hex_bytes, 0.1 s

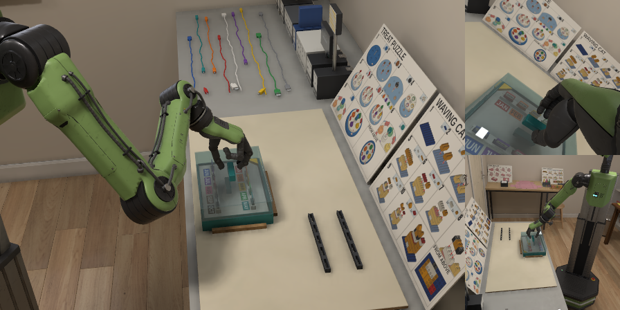R -48 857 1251, 3 100 -6, 100 -2 9, 30, tips 15 25 125, 23 69 125, 6 69 125, -10 40 66. Base. Camera 1789, -3 55 83, 100 5 0

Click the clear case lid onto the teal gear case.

7F980475D800800800B17800800800800800800800800800800800800800800800
